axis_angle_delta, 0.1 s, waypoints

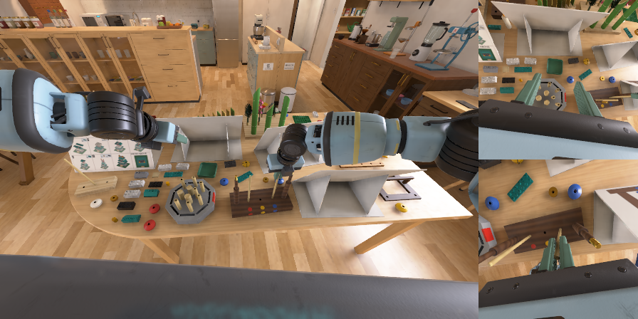R 507 -125 190, 19 3 -98, 18 -98 0, 7. L 497 229 363, 66 -9 -75, -13 -99 0, 60. Base. Head 3 45. Camera 111 4 672, 70 4 -71, 5 -100 0

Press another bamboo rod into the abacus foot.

right position: 0.0 0.0 -0.6; gripper: 0.0
left position: 0.0 -0.1 0.0; rotation: -0.04 0.73 0.68 0.4
base: 0.0 0.0 0.0
head: 0.1 -0.2
